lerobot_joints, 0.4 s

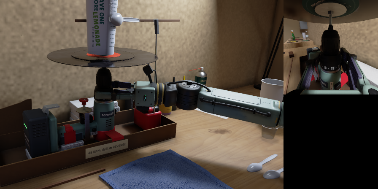R joints -6 70 -81 75 -30 22 -81, 616 660 162, -18 98 0, 98 18 0, 55. Torso joints 591. Camera -127 414 412, 94 17 -31, 19 -98 4
{"j1.pos": -6.0, "j2.pos": 70.3, "j3.pos": -80.8, "j4.pos": 75.5, "j5.pos": -30.1, "j6.pos": 21.6, "j7.pos": -80.5, "grip.pos": 46, "t1.pos": 590.7}

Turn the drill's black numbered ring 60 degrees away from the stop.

{"j1.pos": -6.6, "j2.pos": 70.2, "j3.pos": -79.7, "j4.pos": 73.5, "j5.pos": -29.7, "j6.pos": 25.0, "j7.pos": -81.3, "grip.pos": 39, "t1.pos": 590.7}
